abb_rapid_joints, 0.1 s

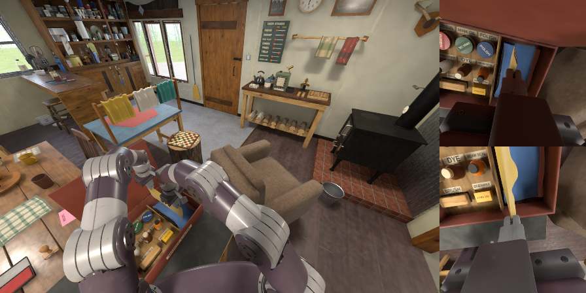R joints -43 42 19 67 1 51 -10, 424 152 225, 0 1 -100, 80 -60 -1, 3. L joints 11 39 21 72 -5 44 45, 547 300 227, 6 7 -100, 80 -60 0, 3. Torso joints 808. Base. Camera 28 -9 894, 77 -10 -63, -13 -99 0
T_ROB_R: MoveAbsJ [-43.0,42.5,19.2,67.4,0.6,50.7,-10.5], vmax, fine, tool0;
T_ROB_R: g_MoveTo 2.5;
T_ROB_L: MoveAbsJ [11.2,38.9,21.0,71.5,-5.1,44.3,45.4], vmax, fine, tool0;
T_ROB_L: g_MoveTo 2.6;
Set_torso [807.6];
Set_base [0.0,0.0,0.0];

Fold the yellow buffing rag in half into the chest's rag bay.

T_ROB_R: MoveAbsJ [-43.7,43.3,20.0,67.6,0.6,49.0,-9.8], vmax, fine, tool0;
T_ROB_R: g_MoveTo 2.1;
T_ROB_L: MoveAbsJ [11.7,39.0,22.3,72.4,-5.5,41.8,45.4], vmax, fine, tool0;
T_ROB_L: g_MoveTo 4.6;
Set_base [-0.1,0.1,0.0];
